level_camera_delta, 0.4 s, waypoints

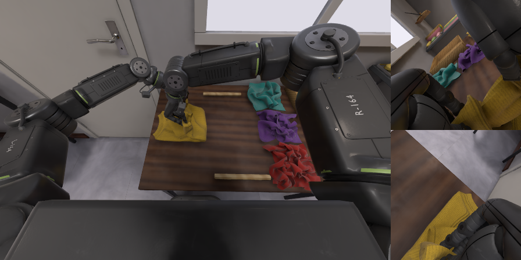R -53 417 297, 46 89 -3, -89 46 4, 2, tips 12 26 105, 21 39 104, 4 42 105, -10 39 103, -23 40 91. L -52 418 415, 30 95 2, -95 30 -5, 3, tips 12 -26 105, 21 -41 105, 1 -42 107, -11 -39 102, -24 -40 92. Base. Head 0 58. Camera 1309, 0 85 53, 100 0 0

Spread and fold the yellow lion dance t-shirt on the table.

R465539500501500491498t502523492i495492496m500495497r500499500l500500500 L466539500500500495497t502476491i495511495m503508496r500501500l500499500 B500500500 E500500
